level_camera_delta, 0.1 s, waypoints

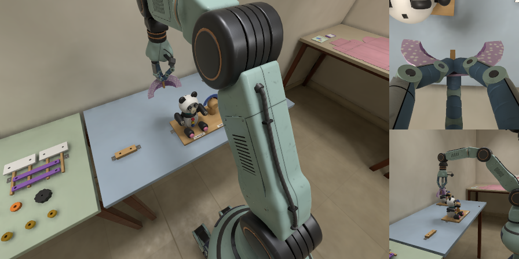R -130 363 556, -6 100 6, -99 -5 -9, 0, tips 0 -7 146, 5 3 146, -9 5 146. Base. Head -31 52. Camera 675, 0 79 62, 100 0 0

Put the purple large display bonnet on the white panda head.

R567511507499501499510t500515491i480488485m521488486 B500501500 E504500
